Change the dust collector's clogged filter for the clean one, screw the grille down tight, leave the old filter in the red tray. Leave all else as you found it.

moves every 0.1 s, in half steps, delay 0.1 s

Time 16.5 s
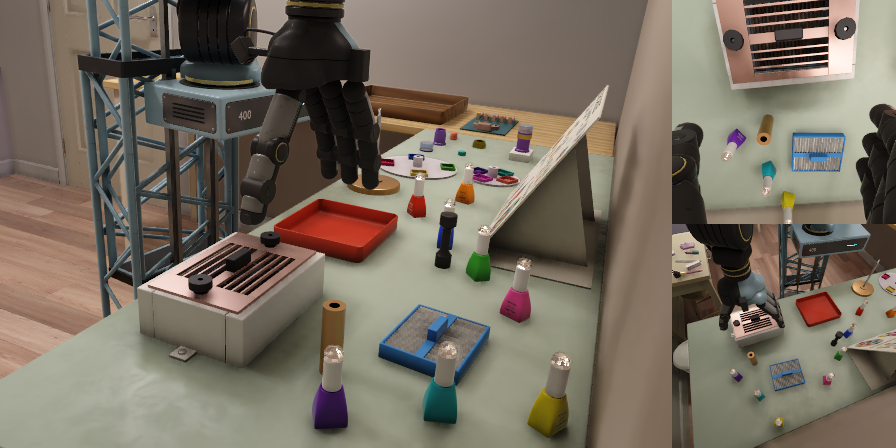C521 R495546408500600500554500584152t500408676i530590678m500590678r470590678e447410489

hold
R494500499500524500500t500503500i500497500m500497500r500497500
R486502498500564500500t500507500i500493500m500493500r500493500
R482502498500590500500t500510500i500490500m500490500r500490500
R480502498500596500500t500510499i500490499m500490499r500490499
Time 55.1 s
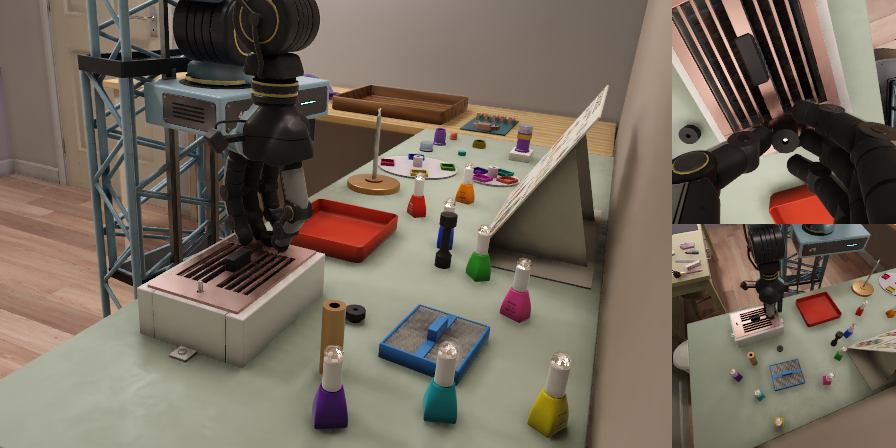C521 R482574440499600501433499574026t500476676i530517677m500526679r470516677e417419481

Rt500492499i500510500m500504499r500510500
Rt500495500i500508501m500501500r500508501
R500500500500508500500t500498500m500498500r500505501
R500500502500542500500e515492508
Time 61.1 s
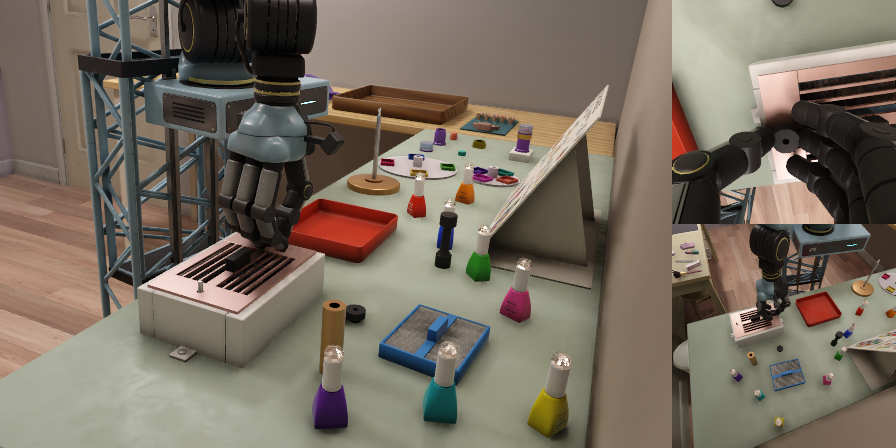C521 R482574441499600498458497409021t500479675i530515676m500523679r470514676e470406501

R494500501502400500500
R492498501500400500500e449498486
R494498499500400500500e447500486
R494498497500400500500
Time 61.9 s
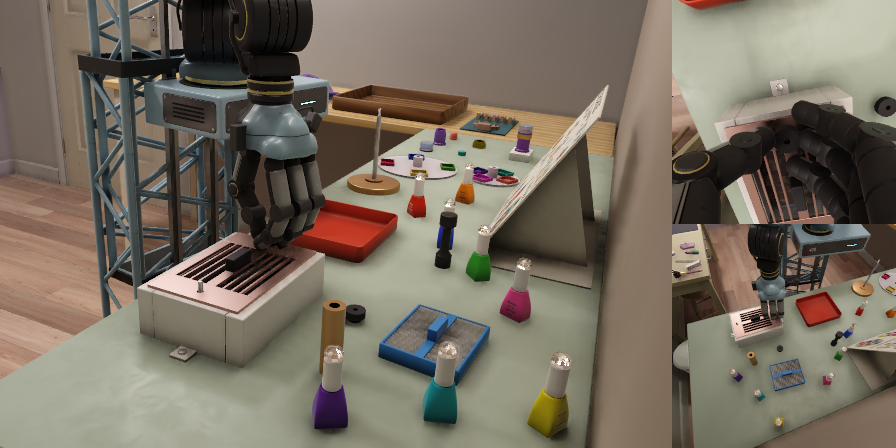C521 R481574441502600499588498453021t500480675i530515676m500524679r470514676e451406496

R497498496500400502500
R497500496500400502500
R498498496500398500500
R500498496502396500500
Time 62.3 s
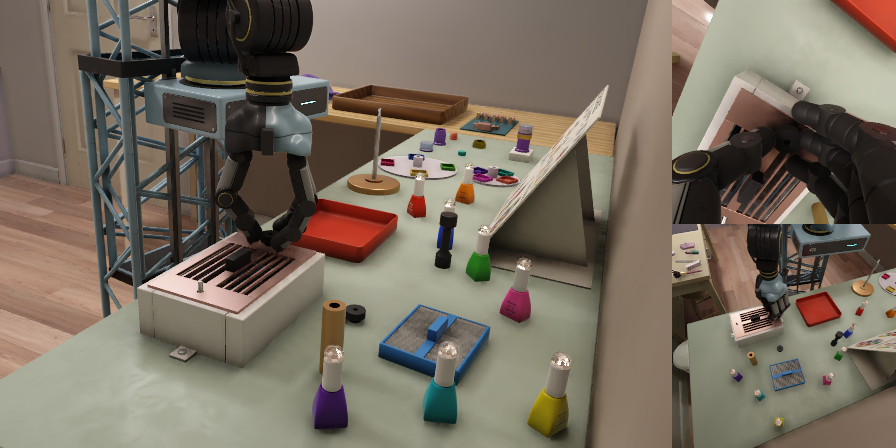C521 R481574441502600500596499527021t500480675i530515676m500524679r470514676e443407492

R500500496500394500500t500510497i500499500m500487496e450516478
R500500498500394502500
R502498498500394502500
R502500498500394500500
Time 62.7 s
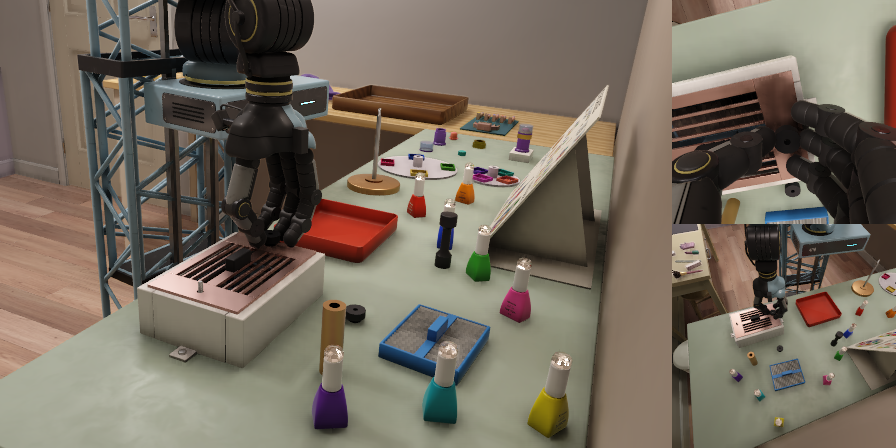C521 R481574440500600501548499588020t500480675i530515676m500524679r470514676e433411488

R502500500500394500500
R502500500500394500500t500509497e448524478
R502500502500396502500t500505498m500492498
R502500502500398500500t500501500m500499500
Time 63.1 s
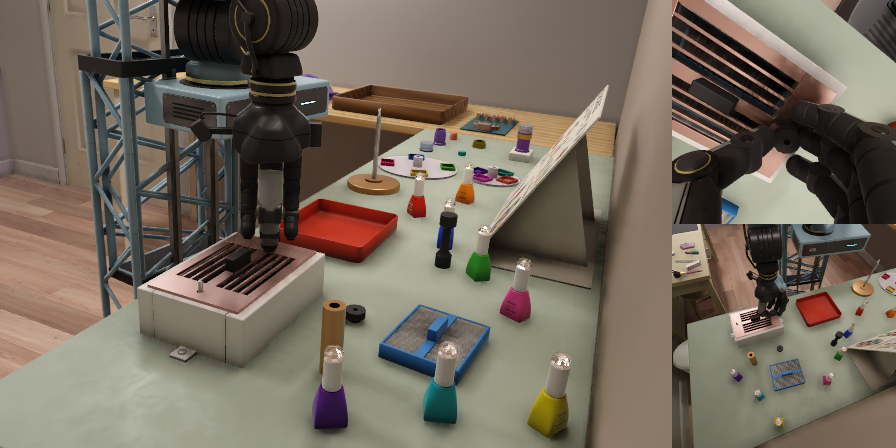C521 R482573440499600501471499596021t500480676i530515676m500524679r470514676e423415483

R502500502502408500500t500500499i500501500m500501500r500501500
R500500502500444500500t500500499
Rt500500499i500502500m500501500r500502500
Rt500499500i500502500m500502500r500502500
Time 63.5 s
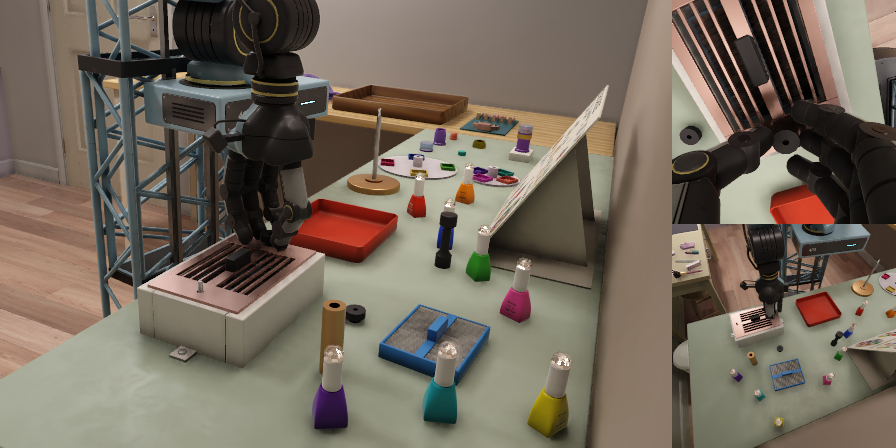C521 R482573440499600501433499574024t500477676i530515676m500525679r470515676e417419481

Rt500497500i500505500m500505500r500505500
Rt500493500i500508501m500505499r500509501
Rt500492500i500508501m500502499r500509501
Rt500495500i500507501m500499499r500507501
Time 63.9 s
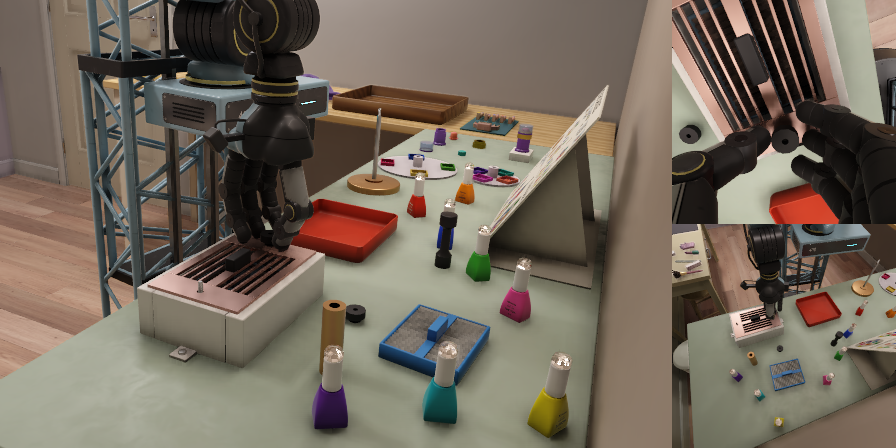C521 R482573440499600501433499574034t500472676i530522676m500529678r470523677e417418481

R500500500500516500500t500498500i500504501r500504501
R500498502500554500500i500503501
R500498502500586500500m500499500
R500500502500600500500i500501501e540478519
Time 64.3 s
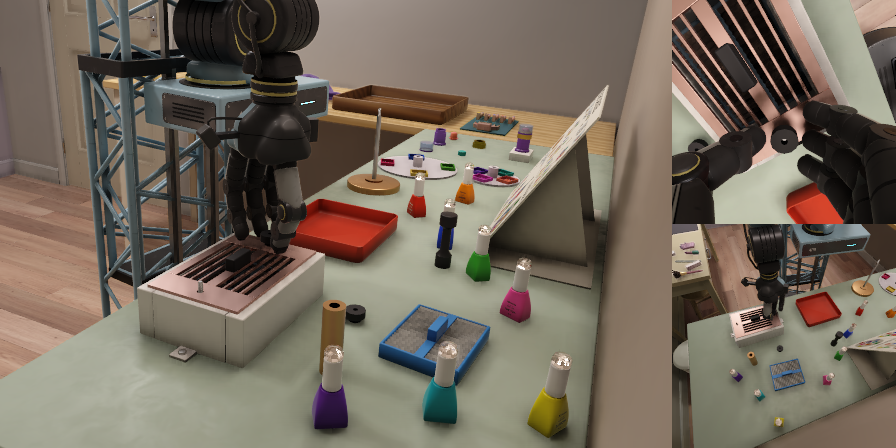C521 R482573441499600501464499593034t500470676i530527677m500528678r470526678e422415483

R498500502500604500500r500501500
R498500502500606500500
R500498502500604500500
R500498500500604500500
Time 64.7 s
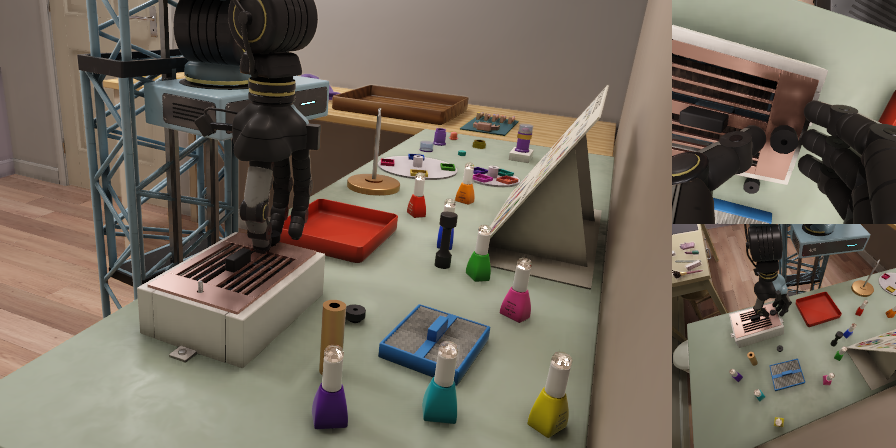C521 R482573441500600501540499592034t500470676i530527678m500528678r470527678e432411488

R500500500500604498500
R500500500500604498500
R500500500500604500500
R500498500500604500500
